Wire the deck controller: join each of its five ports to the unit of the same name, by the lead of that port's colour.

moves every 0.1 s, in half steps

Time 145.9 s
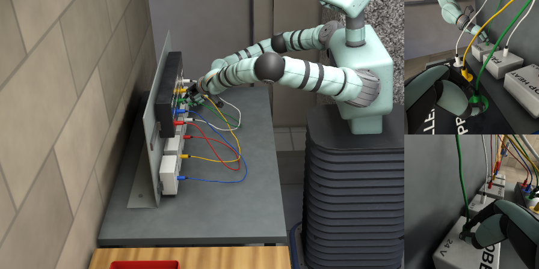C533 R474770723421561501498500400001t516531604i514551605m506537553e575723763 L471728657422563505493500400012t513477604i513444605m505463562e542664581

R488498500
hold
Rt500520491i503479491 Lt499502500i499498500
R492496499t500507498i501493498
R496496499t500499500i500501500 Li500498500
R498496498t500499500
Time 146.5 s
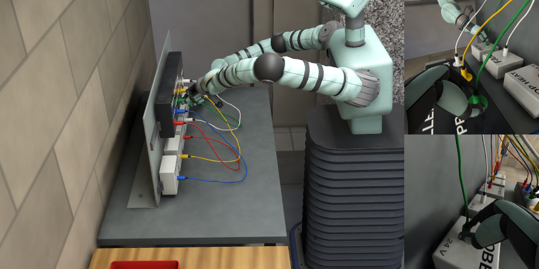C533 R474770723421561502498500400002t517530604i514552605m506537553e575723764 L471729657422563505493500400014t513479604i513442605m505463562e542664581

R504494497500500500500t499498500i500502500 L502496498
R516482496t499498500i500502500 L512482496
R524470497t499493500i500505500m500500501 L524470497
R534462497t498493500m500499505 L534462495
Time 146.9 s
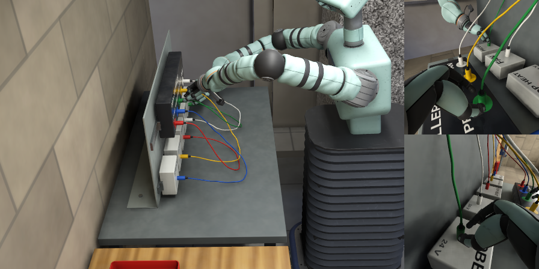C533 R477766723421561502498500400009t516525604i514556605m506537554e577720766 L473725657422563505493500400015t513479604i513442605m505463562e543661580

R540460500t497494500i499503500m500499506 L539462493
R549464503m499499506 L547464487
R557468504m499500505 L554468484
R568466507 L566468481
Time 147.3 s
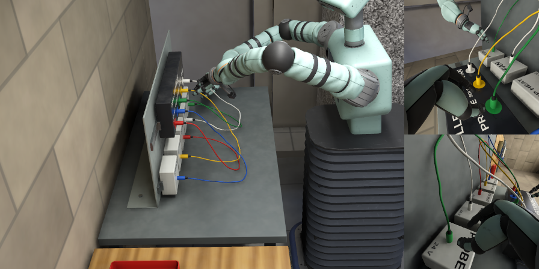C533 R488759724421561502498500400014t513521604i513558605m505536561e585712774 L484718655422562505493500400015t513479604i513442605m505463562e548654575

R576464510 L574466478
R580466511 L575466475
R576468510 L574468478e537466473
R557474506m500500501 L556476482e530472482
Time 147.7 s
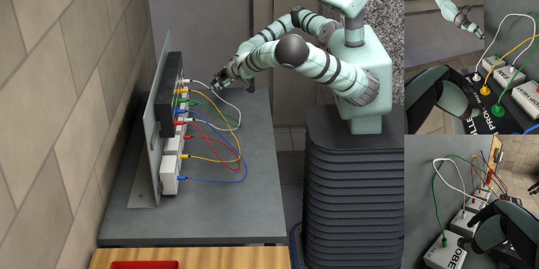C533 R505752727421561502498500400014t513520604i513558605m505536562e598701780 L500711650422562505493500400015t513479604i513442605m505463562e556646567

R537482503 L537484487e521482489
R518490500 L517492494e510492497
R506496499 Le502498500
hold
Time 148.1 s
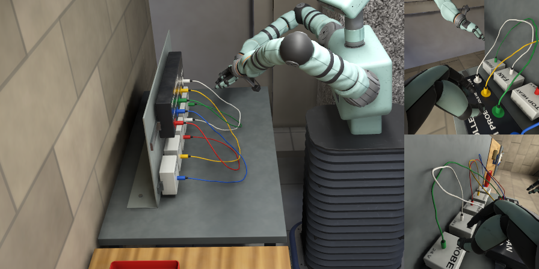C533 R508751727421561502498500400014t513520604i513558605m505536562e602698782 L503710649422563505493500400015t513479604i513442605m505463562e559644565

hold
hold
L504496497
hold
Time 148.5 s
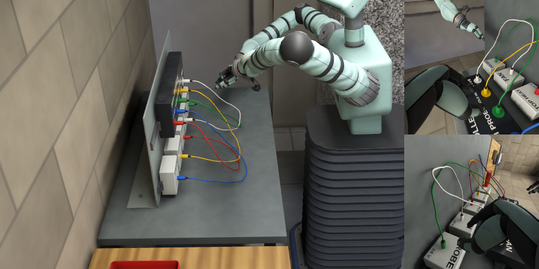C533 R508751727421561502498500400014t513520604i513558605m505536562e602698782 L503710649422563505493500400015t513479604i513442605m505463562e559644565

hold
hold
hold
hold
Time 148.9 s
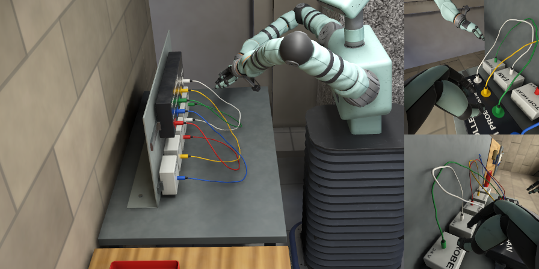C533 R508751727421561502498500400014t513520604i513558605m505536562e602698782 L503710649422563505493500400015t513479604i513442605m505463562e559644565

hold
hold
hold
hold
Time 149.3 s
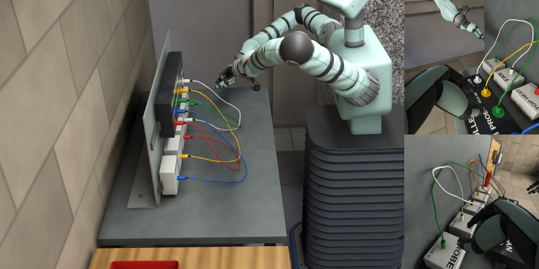C533 R508751727421561502498500400014t513520604i513558605m505536562e602698782 L503710649422563505493500400015t513479604i513442605m505463562e559644565

done
